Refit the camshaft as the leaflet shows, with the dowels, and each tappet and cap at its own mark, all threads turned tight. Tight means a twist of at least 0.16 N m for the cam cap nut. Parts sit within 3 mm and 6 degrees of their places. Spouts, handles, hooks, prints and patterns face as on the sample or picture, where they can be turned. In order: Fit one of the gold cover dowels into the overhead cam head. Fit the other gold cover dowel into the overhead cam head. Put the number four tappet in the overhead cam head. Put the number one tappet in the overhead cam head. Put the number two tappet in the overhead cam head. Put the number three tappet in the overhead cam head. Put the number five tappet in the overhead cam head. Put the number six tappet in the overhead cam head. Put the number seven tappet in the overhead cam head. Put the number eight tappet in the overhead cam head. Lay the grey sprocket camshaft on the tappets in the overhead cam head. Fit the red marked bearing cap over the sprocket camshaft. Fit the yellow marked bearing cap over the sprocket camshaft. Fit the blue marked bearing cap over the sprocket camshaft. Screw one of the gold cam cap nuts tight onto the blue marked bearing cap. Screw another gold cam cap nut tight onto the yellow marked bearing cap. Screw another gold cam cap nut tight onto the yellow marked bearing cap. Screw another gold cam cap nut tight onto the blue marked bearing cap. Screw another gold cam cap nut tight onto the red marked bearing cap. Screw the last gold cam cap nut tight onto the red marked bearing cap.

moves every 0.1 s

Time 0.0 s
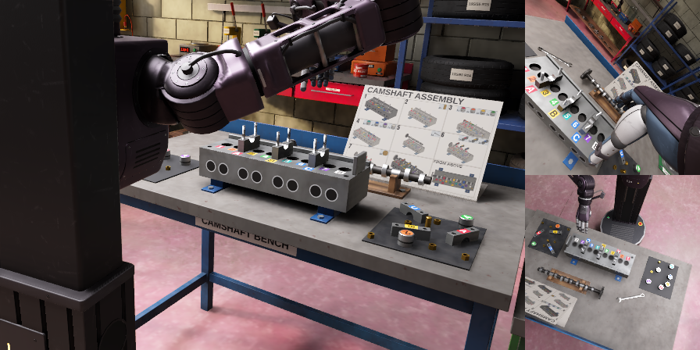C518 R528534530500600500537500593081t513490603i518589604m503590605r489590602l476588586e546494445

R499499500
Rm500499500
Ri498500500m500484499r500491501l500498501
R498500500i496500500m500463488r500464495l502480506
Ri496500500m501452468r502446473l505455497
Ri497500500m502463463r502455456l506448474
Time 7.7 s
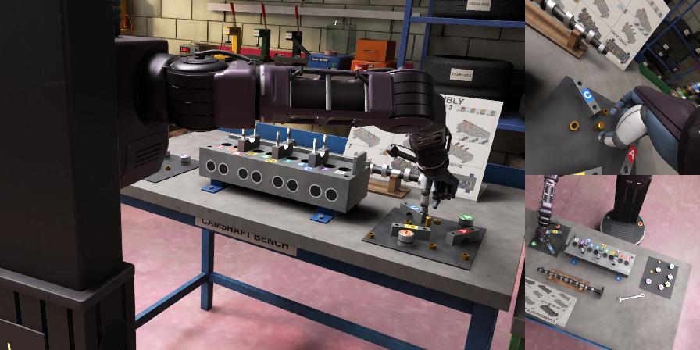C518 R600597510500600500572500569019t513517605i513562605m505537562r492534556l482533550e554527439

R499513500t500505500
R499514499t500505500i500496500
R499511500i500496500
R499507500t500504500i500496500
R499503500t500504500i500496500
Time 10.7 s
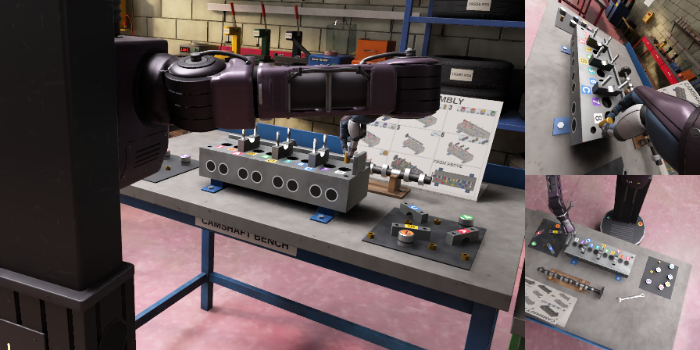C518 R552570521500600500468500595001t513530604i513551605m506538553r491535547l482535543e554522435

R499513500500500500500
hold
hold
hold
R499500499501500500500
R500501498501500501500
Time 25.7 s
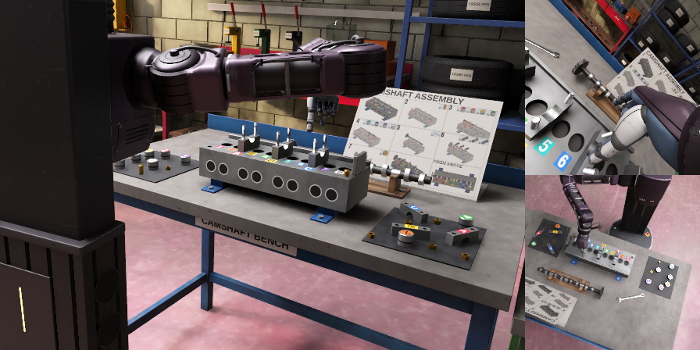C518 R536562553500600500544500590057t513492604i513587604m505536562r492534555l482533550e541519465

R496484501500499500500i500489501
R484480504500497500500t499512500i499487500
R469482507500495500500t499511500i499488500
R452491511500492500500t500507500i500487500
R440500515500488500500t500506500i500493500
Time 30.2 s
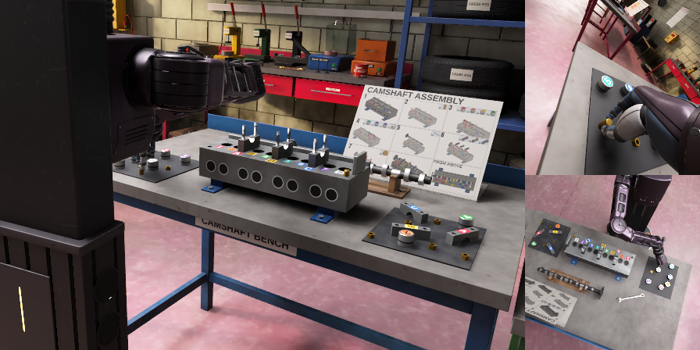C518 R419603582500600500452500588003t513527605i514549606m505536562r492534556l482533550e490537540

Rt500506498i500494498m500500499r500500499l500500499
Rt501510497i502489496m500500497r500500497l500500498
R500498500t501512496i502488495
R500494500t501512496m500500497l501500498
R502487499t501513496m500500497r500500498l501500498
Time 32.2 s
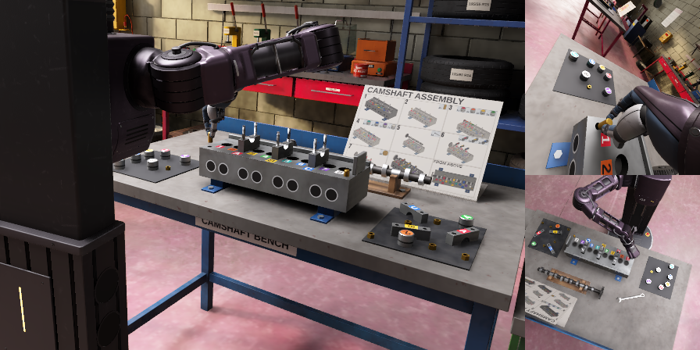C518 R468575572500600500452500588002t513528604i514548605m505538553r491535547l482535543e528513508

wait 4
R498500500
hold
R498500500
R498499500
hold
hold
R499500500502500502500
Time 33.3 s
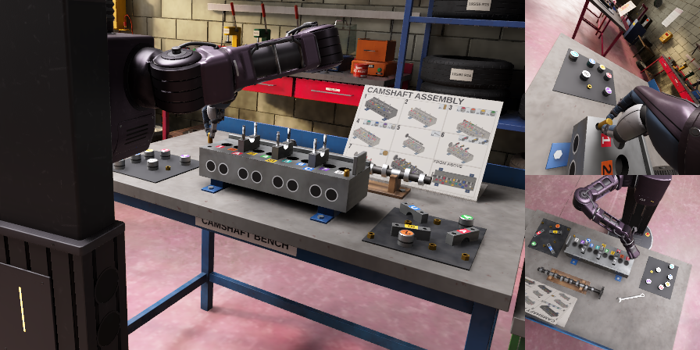C518 R468575572500600500452500588002t513528604i514548605m505538553r491535547l482535543e528513509

R499501500504500504500
R499503500
R499504500502500501500
R498505500
R498505500
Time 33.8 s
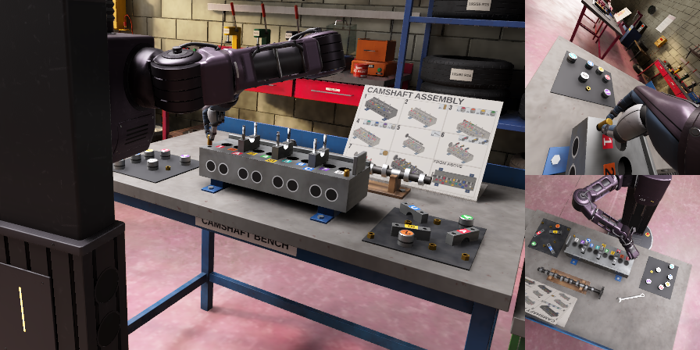C518 R468577572497600504452495587002t513528604i514548605m505538553r491535547l482535543e530516507

R499505499
R499504499
R499504499
hold
R499502500t503511497r500501499
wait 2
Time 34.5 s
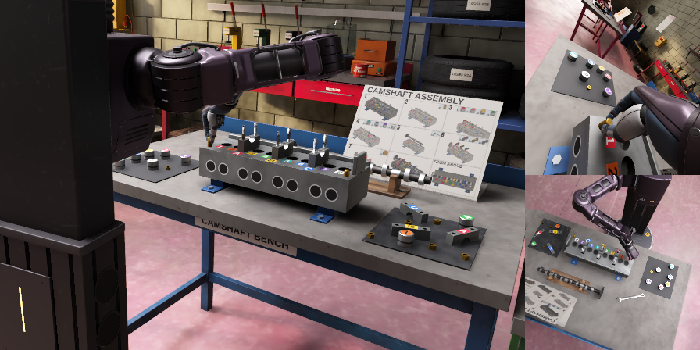C518 R468579572497600504452495587002t513528604i514548605m505538553r491536547l482535543e530517508

R499500500
hold
hold
hold
R499500500
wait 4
R499501499t501506498i501495498
R499502499t500499500i500501500
Rt500497500i500502500
Rt500495500i499504500
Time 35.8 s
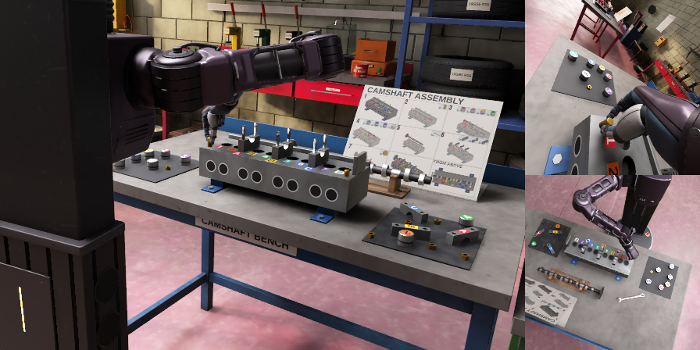C518 R468579572497600504452495587005t513526604i514550606m505538553r491536547l482535543e530517508

R498498500t500488500i499512500m500499502r500499502l500500501
R498496499t499486500i499518499m500498504r500499503l500499503
R498491499i499513500m500498505r500498506
R499487499m500499506r500500504l501498505
R499484495499500499500t500498500i500501500m500501505r500500502l500500503
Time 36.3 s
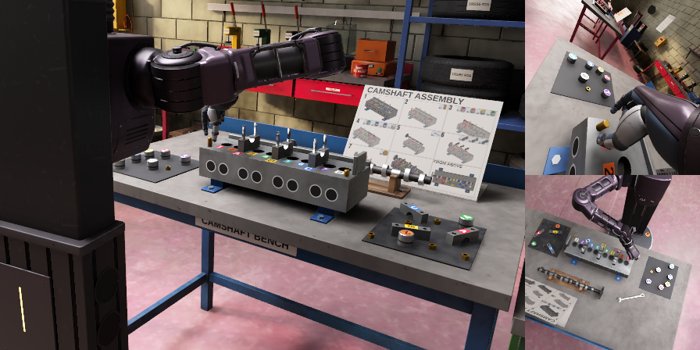C518 R468575572497600504452495588026t512512604i512567605m505535559r492534552l482533547e530516507

R499485491497500498500m500501504r500500502
R498491488497500497500l500500501
R499496488498500498500l500500501
R499499492r500500502
R499499497499500499500l500500501
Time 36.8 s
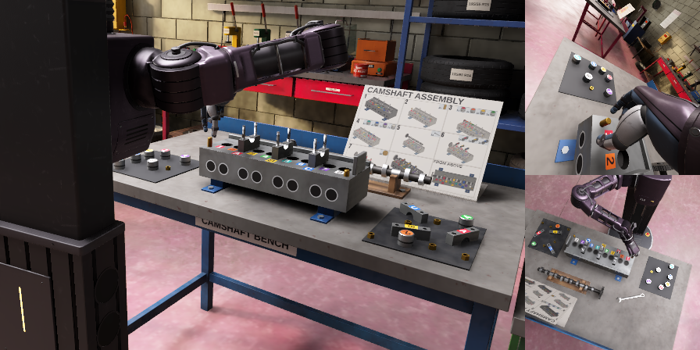C518 R468572567500600501452499588027t513512605i513566605m505536562r492534554l482534549e530512505

hold
R498500500
hold
Rt504502500i500503500m500500501
Rt525515499i501516499m499499513r500499506l500500501
Rt542534488i504535491m498524538r499505527l500500514
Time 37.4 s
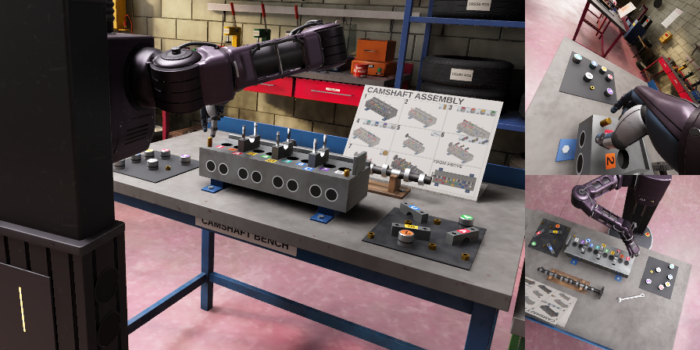C518 R468572567500600500452500588026t519514605i513571605m505536565r492534556l482534550e530512505

Rt541551474i507545482m498568538r496539545l494519535
Rt518558462i507537479m499586514r494577529l484555531
Rt492549466i506520485m500568490r495579504l484567509
Rt490527479i504508492l487551490
Rt496507494i502499500m500507494
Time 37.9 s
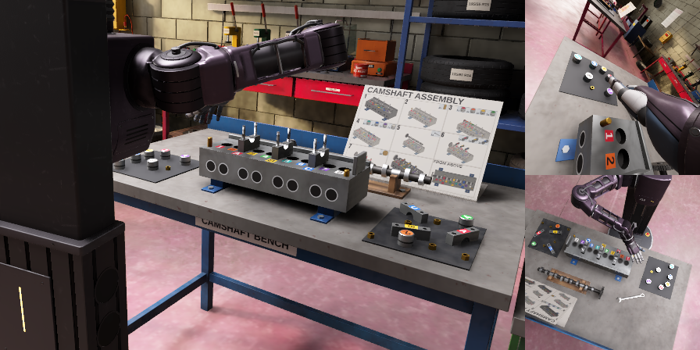C518 R468572567500600500452500588023t552584563i521617586m503622592r486614590l466596579e530512505

Rt498497505i499464515m500480511r500495503l498504496
Rt497485515i496427503m501433510r503455514l503480511
Rt487478519i496424468m501413477r505420492l512445507
Rt479475517i497453454m501433454r505426460l517434479
Rm500472456r503458452l512452463
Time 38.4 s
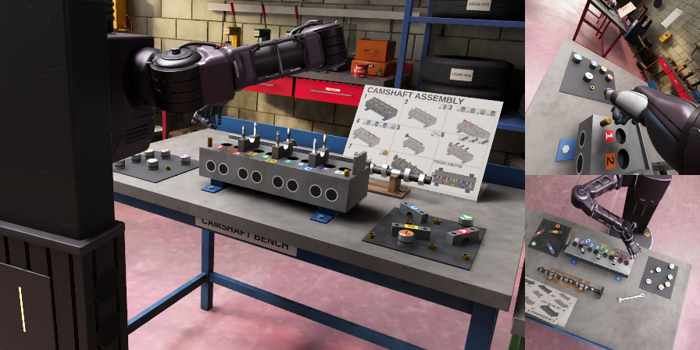C518 R468572567500600500452500588000t541565582i518535566m504537578r491540584l475548583e530512505

Rt488490505l506483466
Rt496497501i500500496m500500494l503499484
Rt499498500m500501495r500500495l501500495
R499503500t500499500r500501496l501500496
R499508500
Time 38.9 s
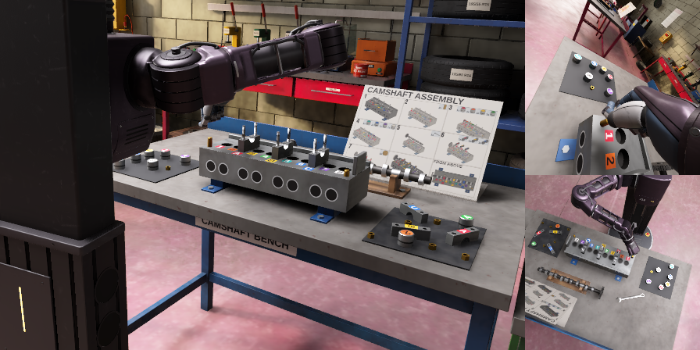C518 R468572567500600500452500588000t530556586i517535553m504534555r492531551l482531547e530512506

R499514500t500499500r500501498
R499518499t499500500
R499517499
R499515499
R499512500
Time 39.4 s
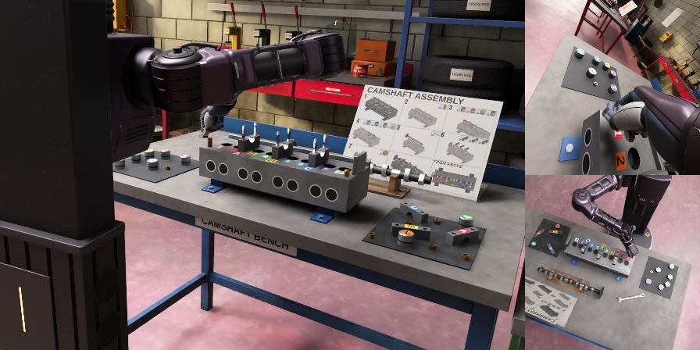C518 R468580567500600500452500588000t529555586i517535553m504534554r492532549l482531545e530517507

R499509500e499502502
R499507500
R499506500
R499507499
R500509499
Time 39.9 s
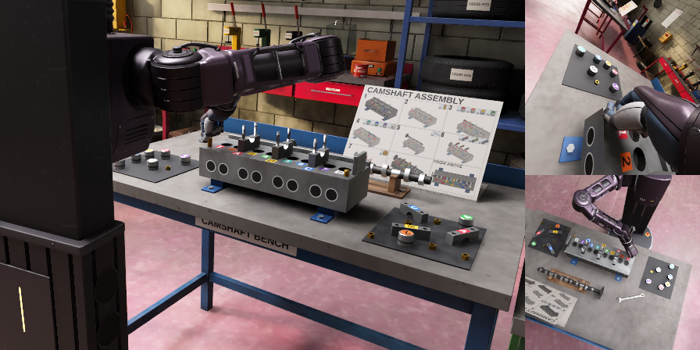C518 R468583567500600501452499588000t529555586i517535553m504534553r492532549l482531545e530519507

R500509499
hold
hold
R500507499498500500500
Rm501501501
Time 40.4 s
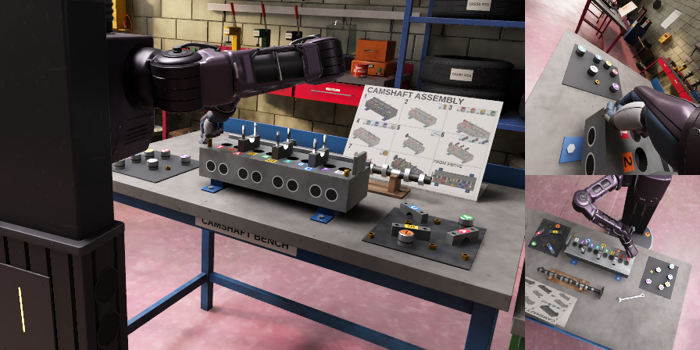C518 R468583567500600502452499587000t529555586i517535553m504533553r492532549l482531545e530519507

hold
R501507499
R501509499
R501512499
R501514499
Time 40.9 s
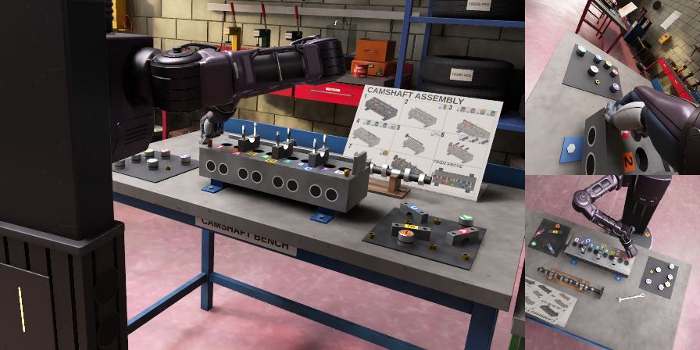C518 R468584567500600502451498587000t529555586i517535553m505534553r492532549l482531545e530520507

R502516499m499501502
R502517499
R503518498
R503520498
R502521498
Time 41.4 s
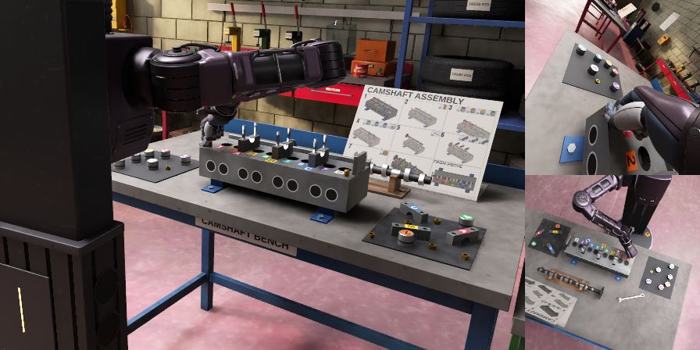C518 R468585567500600503451497587000t529555586i517535553m504534554r492532549l482531545e531521507

hold
Rm500500501
hold
hold
R502513498
R503505498
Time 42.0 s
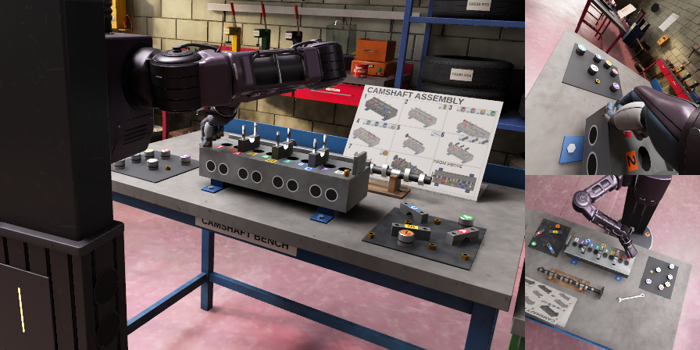C518 R468585567500600503451497587000t529555586i517535553m504534555r492532549l482531545e531522507

R502496498
R501487499
R500477499m500500499
R498472499
R498473499e498479496
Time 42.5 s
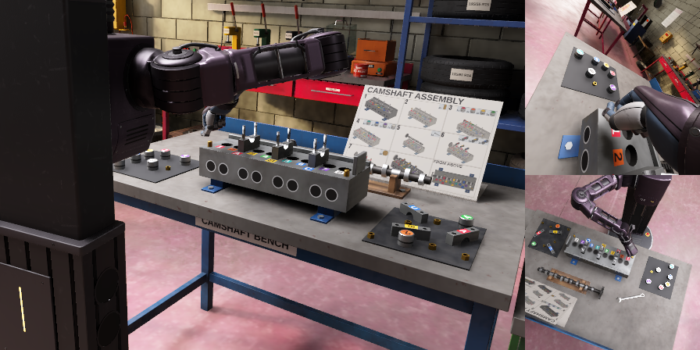C518 R469577566500600500452500588000t529555586i517535553m504534554r492532549l482531545e531516505

R498478500e499483496
R499487500
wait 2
R499500500
hold
R498494500
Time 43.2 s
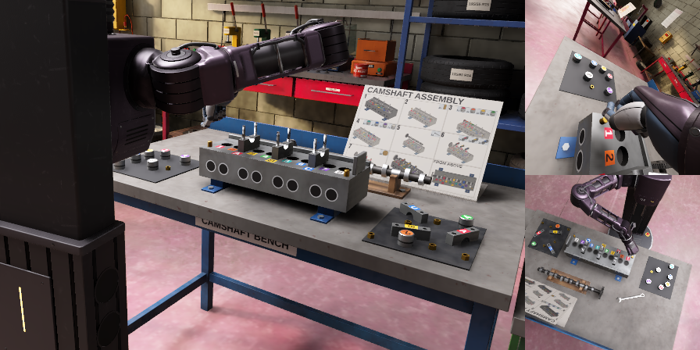C518 R469572567500600500452500588000t529555586i517535553m504534554r492532549l482531545e530511504

R498484499
R499476499
R499475499
R499481500
hold
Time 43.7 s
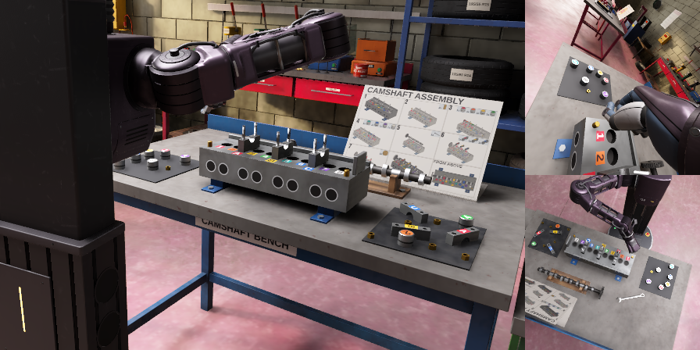C518 R469563566500600500452500588000t529555586i517535553m504534554r492532549l482531545e530507502

hold
hold
hold
hold
B501496500
B504486500
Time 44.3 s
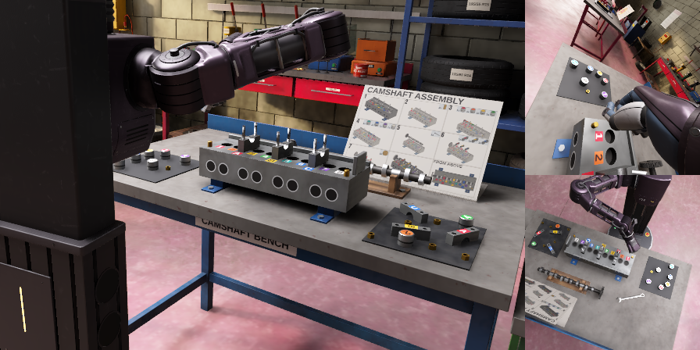C518 R470562567500600500452500588000t529555586i517535553m504534554r492532549l482531545e530507502

B507472500
B510460500
B512452500
B513450500
B512455500
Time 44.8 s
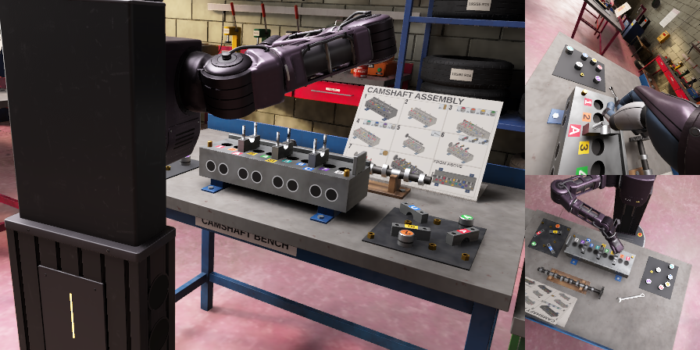C518 R494562563500600500452500588000t529555586i517535553m504534554r492532549l482531545e552507499

B509464500
B505478500
hold
hold
hold
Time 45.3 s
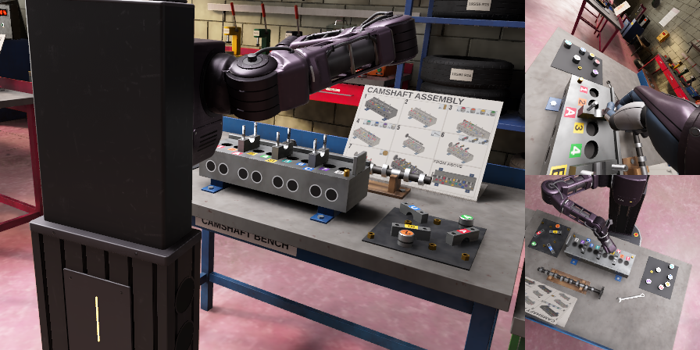C518 R501562562500600500452500587000t529555586i517535553m504534554r492532549l482531545e562506499

hold
R503500499
hold
hold
hold
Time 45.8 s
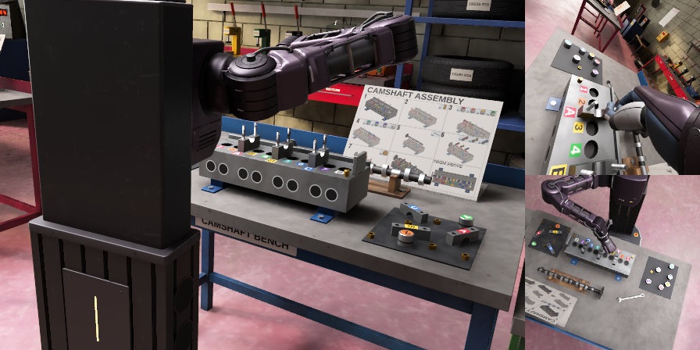C518 R501562562500600500452500588000t529555586i517535553m504534554r492532549l482531545e562507498

Rt500499500i500499501
Rt499493507i500495515m500499506
Rt498473517i500504538m500503526r500500501l500500501
Rt490453519i503532551m500522545r500500502l500501502
Rt489446511i503554539m501550544r500501504l501500502
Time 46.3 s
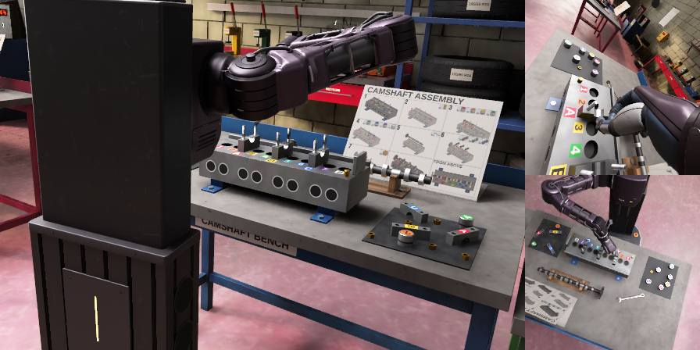C518 R501562562500600500452500588000t528532602i517536590m504535579r492532550l482531546e562507498

Rt488458502i502550515m501549526l501501504
Rt490476497m501537507
Ri500512497m500517499r500500501l500501502
Rr500500501
Rm500503500
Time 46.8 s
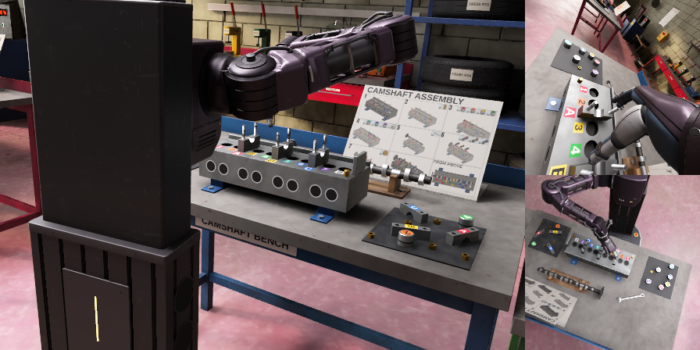C518 R501562562500600500452500588081t513490603i520589604m505589605r492533554l482532550e562507498

R499497499t500508501i500490501m500491500r500501502
R499489499t500511501i500488501m500487500
R503481498t500515501i500487500m500488500
R514475494501499499500t500512500i500490500m500489500
R529477488501499498500t500504500i500498500m500497500
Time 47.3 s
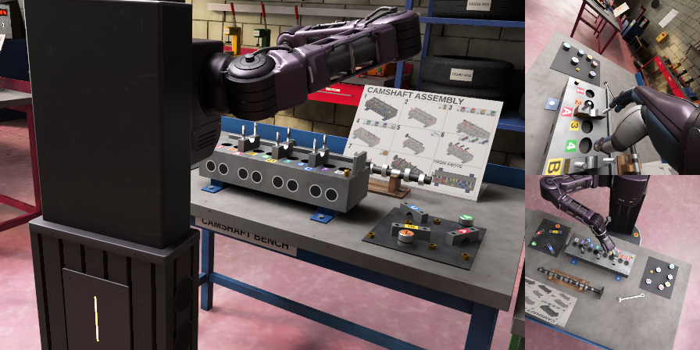C518 R505555561501600501451500587055t513506605i520573605m505574605r492534555l482532550e563505495

R546486480502498497500t500501500i500498500
R557497476502497496500t500503500i500499500m500499500e521515448
R562507474503496495500t500509500i500496500m500496500r500500499l500501499e519521445
R562512474503496494500t500500499i500499500m500499500e514524447
R561516474503496494500t500502500i500498500m500498500r499500500l501500500e510526449
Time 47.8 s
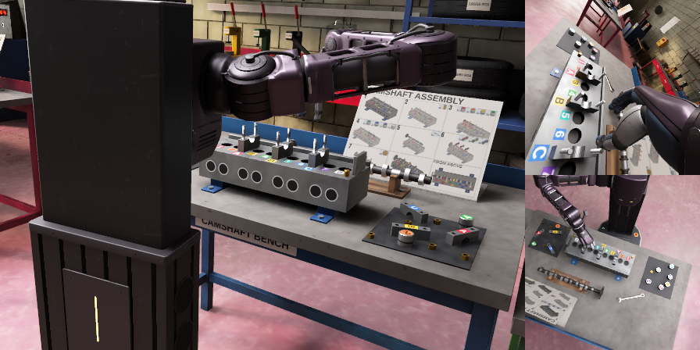C518 R534556549508600506446499584049t513510604i519571605m505572605r492534555l482533549e572512470

R561517475503496494500t500497500r500500501l500500501
R562517475503496495500
R562517475503497495500t500499500
R562518474503497494500
R561518474503496494500
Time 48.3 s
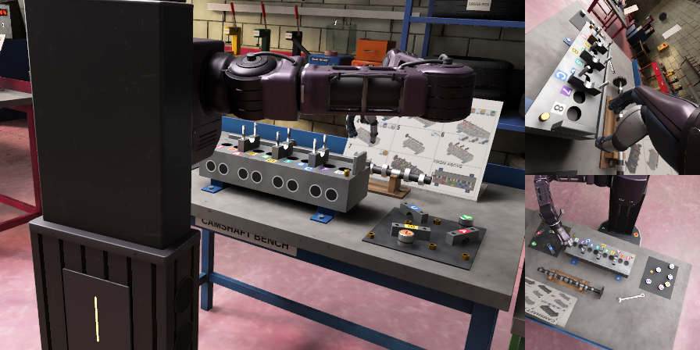C518 R566565536515598512442499581050t513508605i519570605m505571605r492534556l482533550e573524449

R562517475503496494500
R562517475503496495500
R563518475503496495500
R562519475504496494500
R561522475504496494500
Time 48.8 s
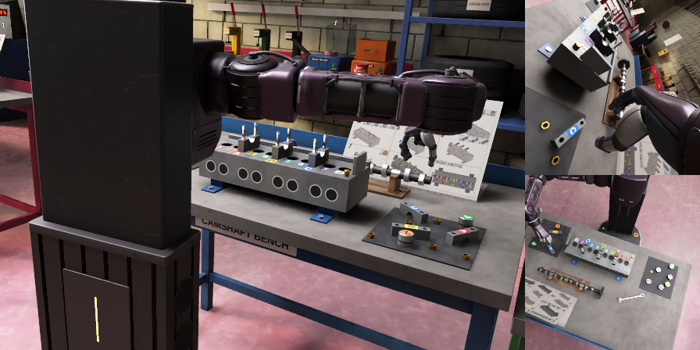C518 R597574523522596519436499577050t513508605i519570605m505571605r492534556l482533550e571528442

R559525476503496494500
R556530477503497495500
R549533481503497495500
R536536486502498496500
R522536491501498497500i500501500
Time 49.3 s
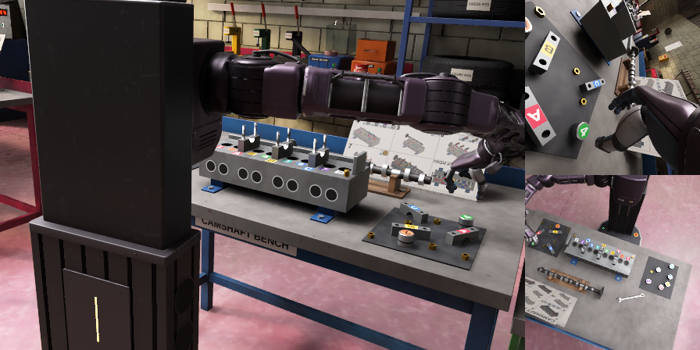C518 R621590513526593525432499574050t513508605i519570605m505571605r492534556l482533550e573530452

R510531496
R502521499
R499510500
hold
hold
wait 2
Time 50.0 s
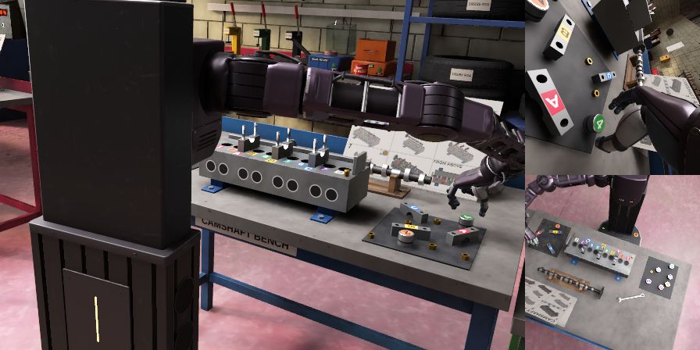C518 R623597513527593525432500573050t513508605i519571605m505571605r492534556l482533550e574534458

R498506501500503500500t500505500i500495500m500495500
R498512501500505500500
R498514501t500505500m500495500
R499512500t500504500i500495500m500495500e498510502
R499508500t500504500i500495500m500495500
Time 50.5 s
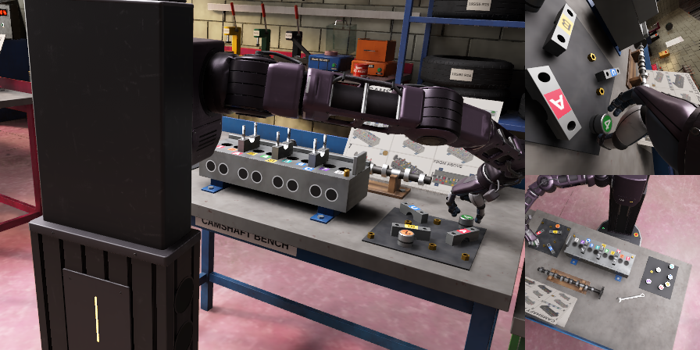C518 R623602513528593524435500576039t513513605i519565605m505565605r492534556l482533550e573536458

R498505500t500504500i500495500m500495500
Rt500504500i500495500m500495500
Rt500504500i500495500m500495500
Rt500504500i500495500m500495500
Rt500499500m501498500
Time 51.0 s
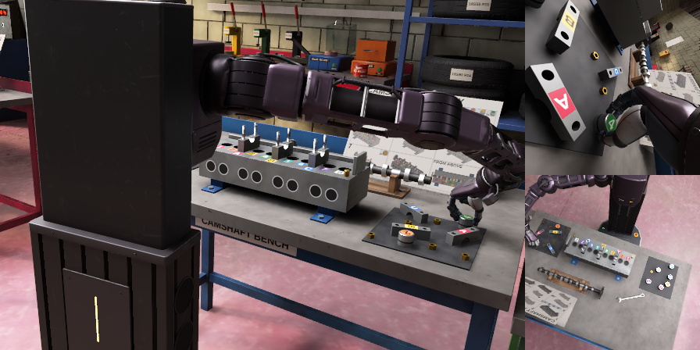C518 R623604513528593524435500576028t513517605i520558606m505558605r492534556l482533550e573538458

Rt500510498i500496499m500497499r500500499l500500499
Rt501520495i499492498m500493497r500500497l500500498
Rt503528491i499489496m499489495l501500498
R499497500l501500498
R499494500i498486496m500487495r500500498l501501498
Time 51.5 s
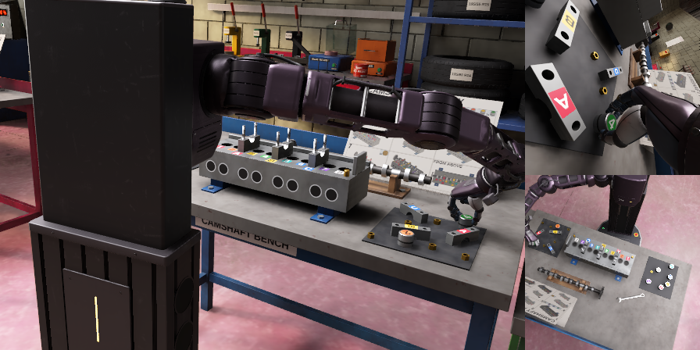C518 R623604513528593524435500576025t513520604i520557605m505557605r492534553l482533548e573537458

R499486500500501499500t502525492r500500498
R498476500i498486496r500500498l500500498
R496463501500504500500
R492452503500507500500r500500498l500500498
R482445507501511500500
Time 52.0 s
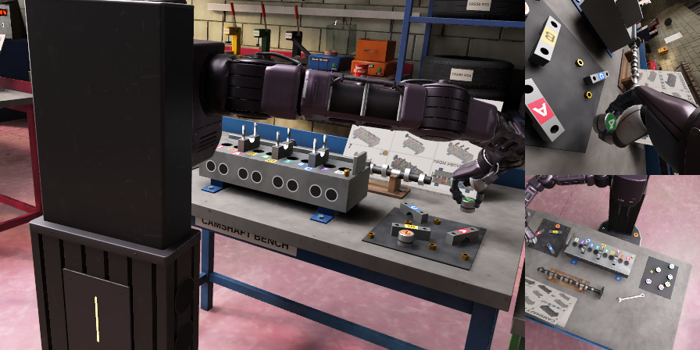C518 R622590514530593522439500579025t513520604i520557605m505557605r492533551l482534545e573532450

R470444512500515500500
R457449517500517501500r500501498l500501498
R448457522500518501500
R441467525500518500500
R437475527500518500500
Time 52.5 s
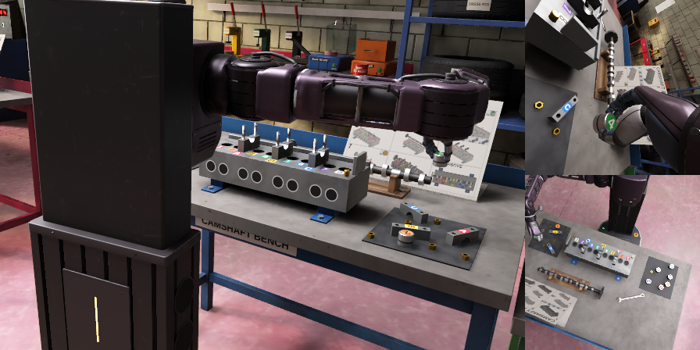C518 R602567522535593513463501593025t513520604i520557605m505557605r492534548l482535543e569529436

R434481528501519501500r499501499
R434485528501519501500
R434487529501518501500
R435487529500518501500
R442489525500517501500
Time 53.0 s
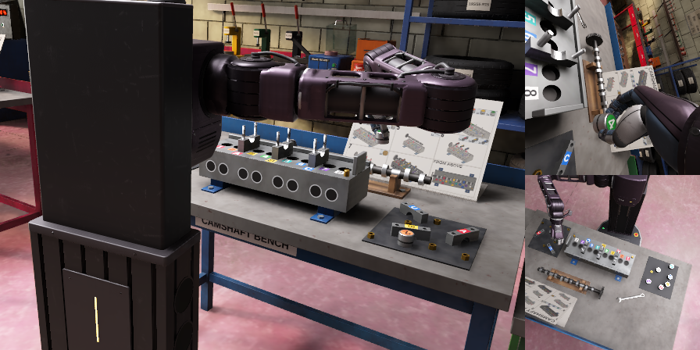C518 R570560535537593502493500600025t513520604i520557605m505557605r491535547l482535543e572527448

R453490520500514501500
R463493516501511501500e501484539
R467493514500509501500e498469535
R462492516500510500500e491448541
R451490521500513500500e477429556
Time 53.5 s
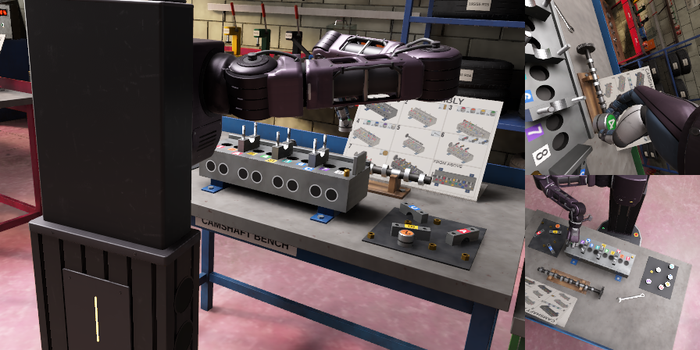C518 R552556543536593496511500599025t513520604i520557605m505557605r491535547l482535543e573515470

R443487524500516500500e459419566
R438486526500518500500e442423569
R435488526500518500500e428434565
R434494527500516500500e417446558
R441507524500512500500e418462547
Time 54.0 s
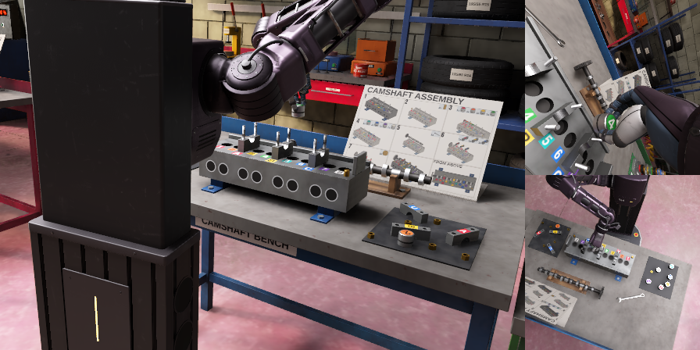C518 R521551557534593485540500591025t513520604i520557605m505557605r491535547l482535543e544480502

R458531517500507501500e439489541
R477548509
R491552503
R497545500501500500500
R498533499
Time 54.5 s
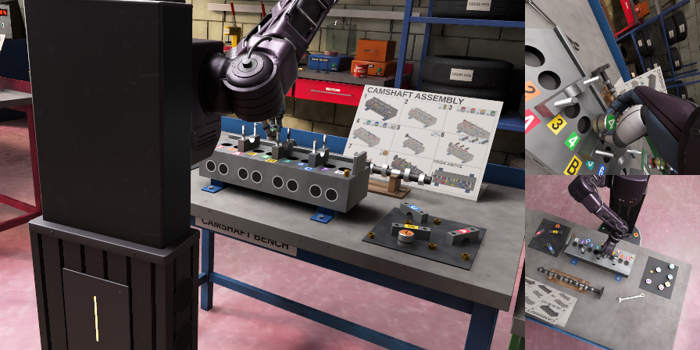C518 R509569562532593482546500589025t513520604i520557605m505557605r491535547l482535543e527484520

R498521499
R499510499
R499503499
hold
hold
R499499499500499500500
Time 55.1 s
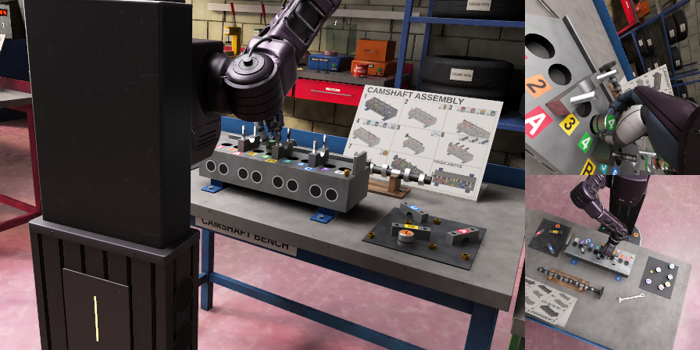C518 R509576562533593483547500588025t513520604i520557605m505557605r491535547l482535543e526488523

R499499499501496501500
R499500498501495501500e503497497
R499502498
R499504499
R499504500
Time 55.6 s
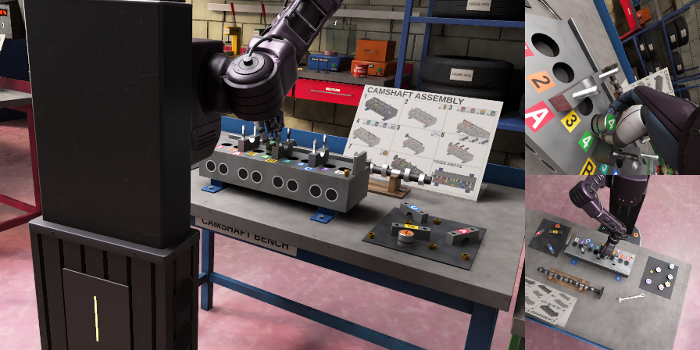C518 R509577561532593486542499591025t513520604i520557605m505557605r491535547l482535543e527488522

R499504500
R499505500
R499505499
R499505499
R499504500
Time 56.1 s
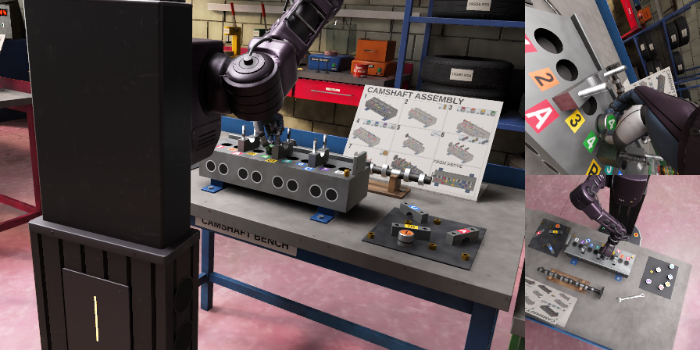C518 R509580561532593485542499591025t513520604i520557605m505557605r491535547l482535543e527490523

hold
hold
hold
Rt501516496i499492498m500493498r500501500
Rt500503500i500499500m500499500r500501500
Rt500498500i500502500m500502500r500499500
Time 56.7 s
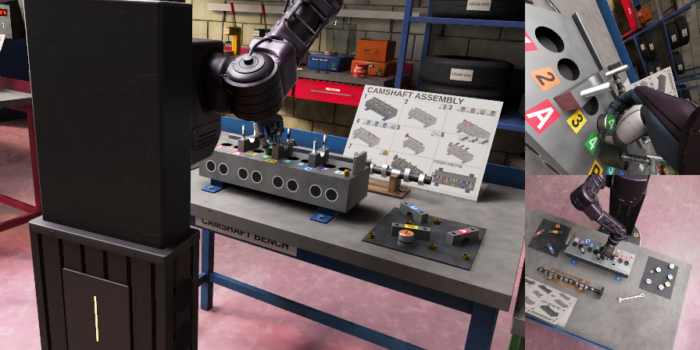C518 R509581561533593485542499591026t513519605i520557605m505558605r491536547l482535543e527491524

Rt500497500i500504500m500504500r500499500
R499498499t500493500i500508500m500508500r500499501l500500501
R499495499t500493500i500508500m500508500r500499503l501498502
R499491499t500495500i500505500m500505500l500498504
R499486500t500499500r500499505l500499503
